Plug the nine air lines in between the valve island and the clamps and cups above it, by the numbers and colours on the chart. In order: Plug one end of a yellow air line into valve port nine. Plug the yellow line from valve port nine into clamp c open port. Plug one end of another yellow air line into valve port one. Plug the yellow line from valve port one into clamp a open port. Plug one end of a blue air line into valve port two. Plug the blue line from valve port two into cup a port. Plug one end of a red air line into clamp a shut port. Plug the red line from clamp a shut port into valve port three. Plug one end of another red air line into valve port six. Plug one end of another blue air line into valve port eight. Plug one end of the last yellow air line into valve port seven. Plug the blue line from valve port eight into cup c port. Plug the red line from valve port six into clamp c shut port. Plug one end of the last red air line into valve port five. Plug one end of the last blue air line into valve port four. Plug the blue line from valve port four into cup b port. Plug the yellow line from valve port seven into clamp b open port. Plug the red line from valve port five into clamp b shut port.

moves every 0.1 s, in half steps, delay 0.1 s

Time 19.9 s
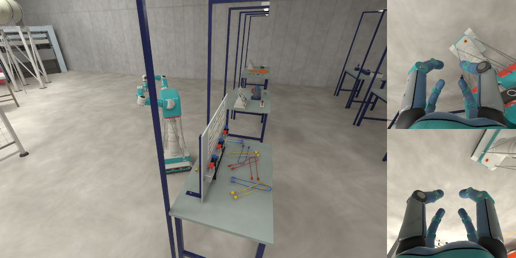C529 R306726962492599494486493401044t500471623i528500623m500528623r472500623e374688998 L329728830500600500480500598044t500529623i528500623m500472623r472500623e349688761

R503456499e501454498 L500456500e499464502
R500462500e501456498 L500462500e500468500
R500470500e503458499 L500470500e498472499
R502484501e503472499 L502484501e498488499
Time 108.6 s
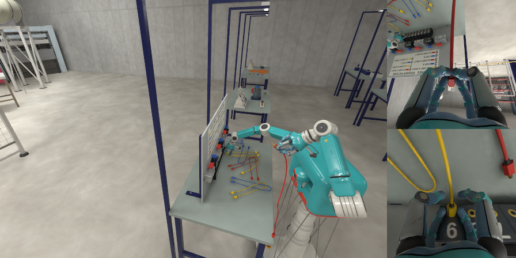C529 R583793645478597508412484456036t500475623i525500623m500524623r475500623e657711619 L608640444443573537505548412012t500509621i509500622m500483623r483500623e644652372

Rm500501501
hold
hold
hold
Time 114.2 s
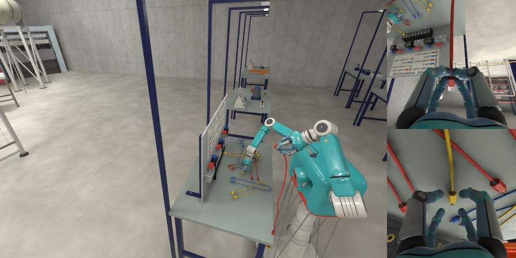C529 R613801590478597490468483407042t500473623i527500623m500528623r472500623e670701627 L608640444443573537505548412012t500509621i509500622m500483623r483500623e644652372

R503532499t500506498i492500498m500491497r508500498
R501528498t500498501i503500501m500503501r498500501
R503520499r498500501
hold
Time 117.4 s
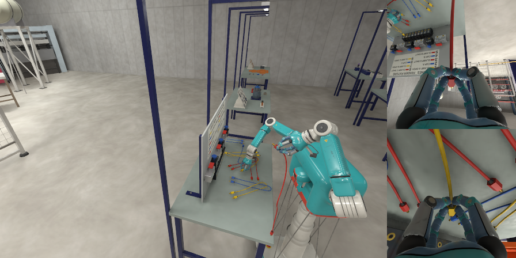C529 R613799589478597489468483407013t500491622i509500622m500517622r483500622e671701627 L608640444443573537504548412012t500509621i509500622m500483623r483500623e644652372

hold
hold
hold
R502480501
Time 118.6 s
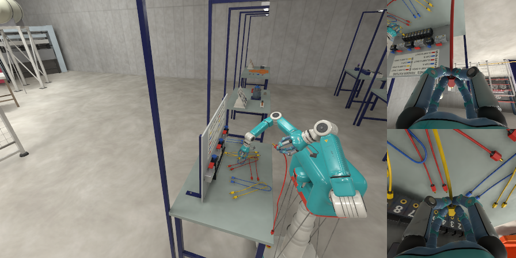C529 R603770605476597495447482417013t500491622i509500622m500517622r483500622e679687628 L608640444443573537505548412012t500509621i509500622m500483623r483500623e644652372

R434458594500538500500
R437458596502538501500
R447460594502538501500t500521485i470500475m500469478r531500478
R476466595501538503500t500520486i472500477m500471480r529500480
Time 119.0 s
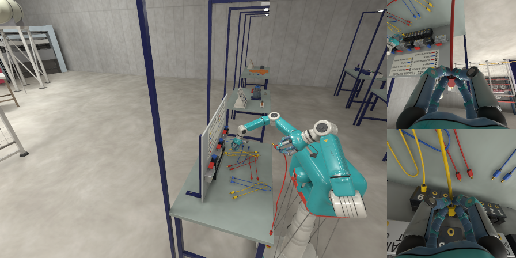C529 R591762623475597501428482433013t500491621i509500622m500517622r483500622e674688627 L608640444443573537505548412012t500509621i509500622m500483623r483500623e644652372

R509474597501536503500
R543482596502530501500
R554488591502522501500
R538496574502512501500e521494507
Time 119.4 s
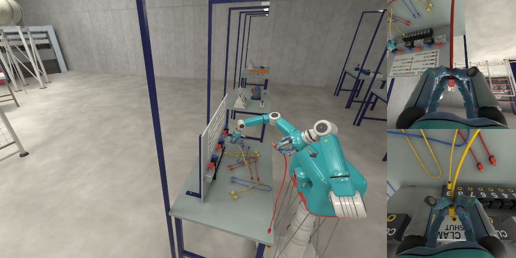C529 R595758643476597508414482452013t500491621i509500622m500517622r483500622e676688627 L608640444443573537504548412012t500509621i509500622m500483623r483500623e644652372

R511502553
R491504531500502500500
R486506513
R491502504
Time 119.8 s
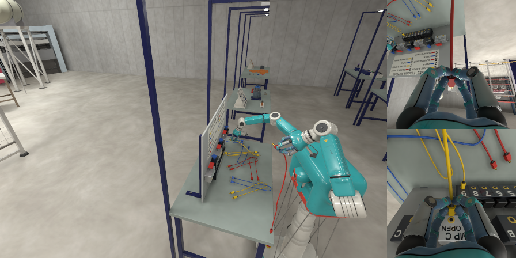C529 R596759653476597509412482456013t500491621i509500622m500517622r483500622e677688628 L608640444443573537505548412012t500509621i509500622m500483623r483500623e644652372

hold
R501496498
hold
hold
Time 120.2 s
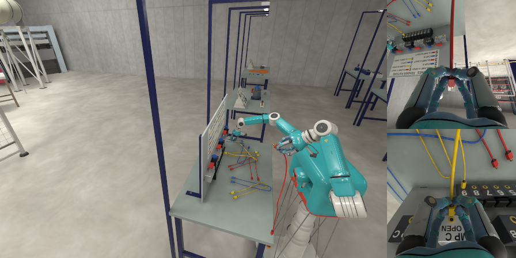C529 R595759654475597509412482456013t500491621i509500622m500517622r483500622e675689628 L608640444443573537505548412012t500509621i509500622m500483623r483500623e644652372

hold
R496498503
R491498504500498500500
R484498505
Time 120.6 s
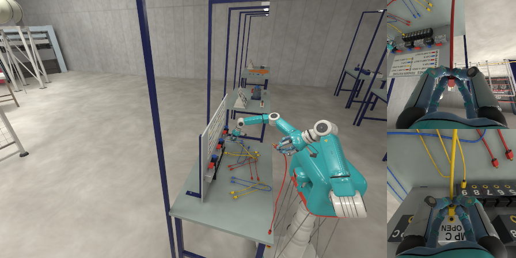C529 R595759654475597509412482456013t500491621i509500622m500517622r483500622e675689627 L608640444443573537505548412012t500509621i509500622m500483623r483500623e644652372

R478498507
R478498507
R483498507
R488498505
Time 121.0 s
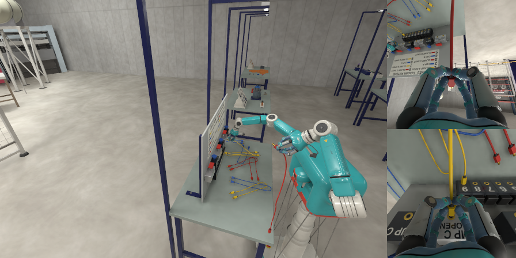C529 R590759655476597508413482455013t500491621i509500622m500517622r483500622e670692626 L608640444443573537505548412012t500509621i509500622m500483623r483500623e644652372

R490496502
R493496501t500521485i470500475m500469478r531500478
Rt500524482i467500471m500466474r534500474
Rt500526479i464500466m500463470r537500469
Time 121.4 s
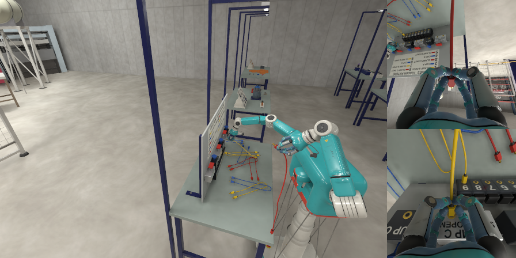C529 R589759656476597508412482455013t500491621i509500622m500517622r483500622e668693625 L608640444443573537504548412012t500509621i509500622m500483623r483500623e644652372

Rt500527478i463500464m500462468r538500467
Rm500462467
R489496503
R484496505
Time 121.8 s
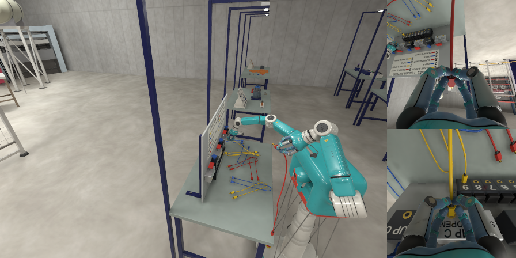C529 R588759656476597508413482455012t500491621i509500622m500517622r483500622e667693625 L608640444443573537504548412012t500509621i509500622m500483623r483500623e644652372

R480496508
R476496508
R476496508
hold
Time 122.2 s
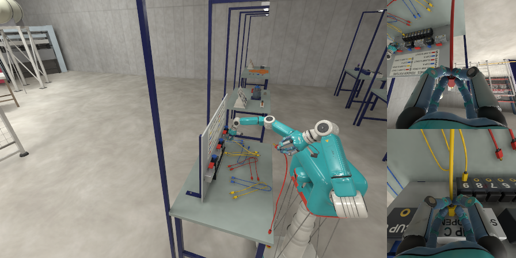C529 R586759657477597508412483455012t500491621i509500622m500517622r483500622e663695623 L609640443443573537504548413012t500509621i509500622m500483623r483500623e644652372

hold
hold
R497498501
R508498497
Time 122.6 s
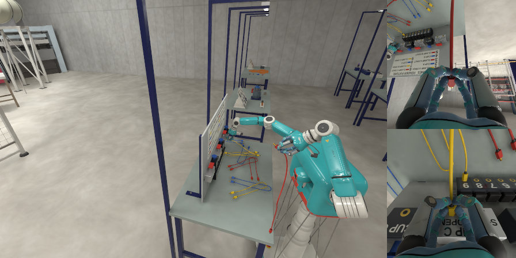C529 R586759657477597508413483455012t500491621i509500622m500517622r483500622e663695623 L609640443443573537504548413012t500509621i509500622m500483623r483500623e644652372

R508498497
Rt500525480i466500468m500464471r536500471
R508496497t500526480i465500467m500463470r537500470
Rt500527478i464500464m500462467r538500467
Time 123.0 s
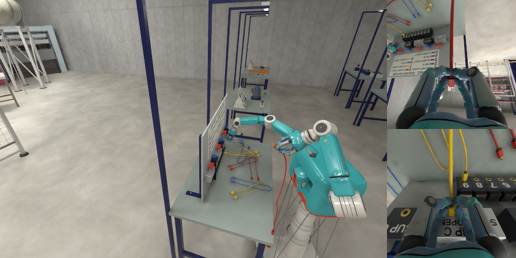C529 R587759657475596509413482455012t500491621i509500622m500517622r483500622e666694624 L608640444443573537505548412012t500509621i509500622m500483623r483500623e644652372

hold
hold
R505496498t500521484i470500473m500468475r533500475
R504496500t500504495i490500491m500485491r515500491
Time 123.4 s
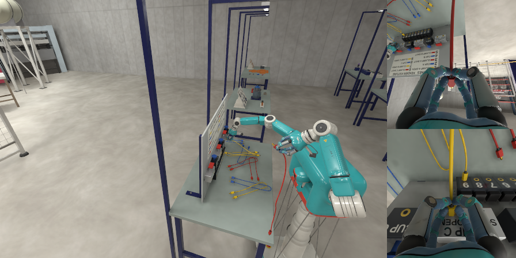C529 R587759657475596509413482455012t500491621i509500622m500517622r483500622e666694624 L608640444443573537505548412012t500509621i509500622m500483623r483500623e644652372

Rt500488501i511500500m500503500r496500500
Rt500484502i516500502m500508501r492500501
R504498500t500483503i517500502m500509501r491500501
Rt500491502i511500502m500508502r492500502
